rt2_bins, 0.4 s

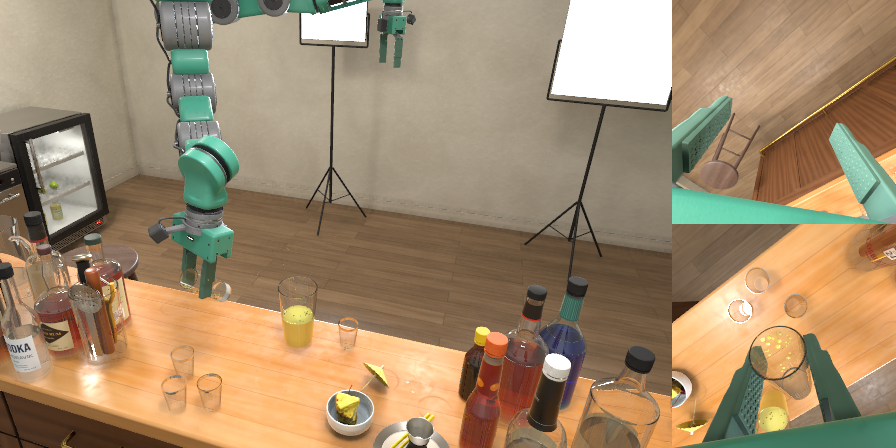R -56 -778 210, -18 -3 -98, -55 83 8, 39. L 646 -27 501, 0 0 -100, 0 -100 0, 104. Base. Camera -64 -1585 727, 29 85 -44, 95 -32 2

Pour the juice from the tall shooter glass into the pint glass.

0 65 107 106 72 202 107 254 128 128 128 128 128 128 0 128 128 128
